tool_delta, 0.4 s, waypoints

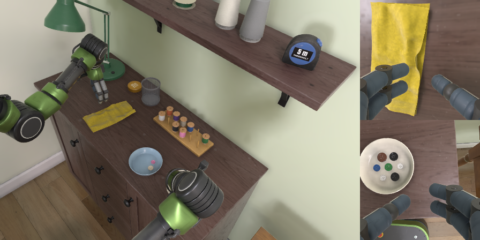R 86 701 381, 25 93 26, 73 -1 -68, 22, tips 0 -20 145, 12 19 147, -12 19 147. L -265 763 844, 15 96 -24, -58 28 77, 27, tips 0 22 146, 12 -21 146, -12 -21 146. Camera 823, 6 72 70, 100 -8 0

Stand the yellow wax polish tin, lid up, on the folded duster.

R500500500500500500501t500500500i500500500m500500500 L372530477473505549555t500528500i500472500m500473500
